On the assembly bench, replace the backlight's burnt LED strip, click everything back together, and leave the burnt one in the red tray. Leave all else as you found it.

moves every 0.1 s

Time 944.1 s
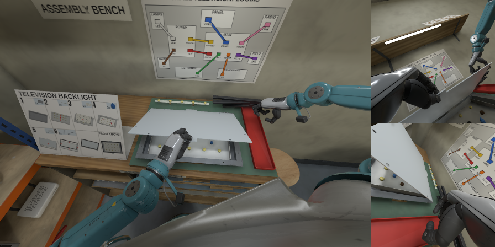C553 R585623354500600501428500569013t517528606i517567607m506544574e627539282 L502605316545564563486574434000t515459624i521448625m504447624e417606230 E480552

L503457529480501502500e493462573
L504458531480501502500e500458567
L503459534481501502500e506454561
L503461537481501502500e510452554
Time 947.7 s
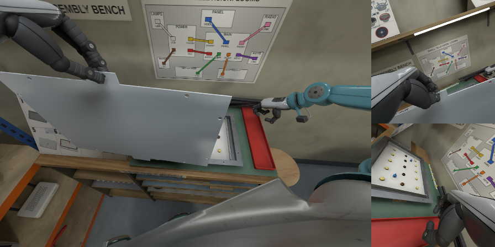C553 R585623354500600500427500569013t517528606i517567607m506544574e627539282 L461534301540590515502516401000t516458623i523448625m504446625e379526245 E480552

L452485489
L451486491
L451486494
L451486495
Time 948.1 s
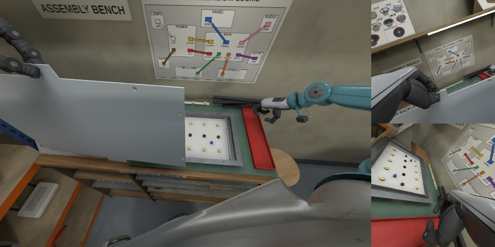C553 R585623354500600500427500569013t517528606i517567607m506544574e627539282 L440528296540590514502515401000t516458623i523448625m504446625e372529229 E480552

L450485496i496519490e494502470
L450486497e495501473
L450486497
L452486497
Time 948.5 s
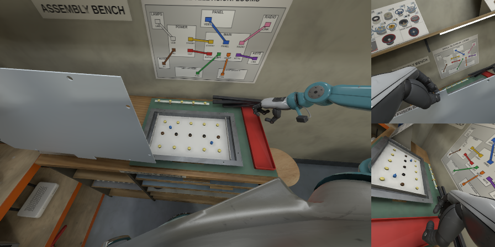C553 R585623354500600501427500569013t517528606i517567607m506544574e627539282 L419523294540590514502515401000t515458623i522447625m504446625e370531217 E480552

L454487497
L457488497
L461489497
L466490498
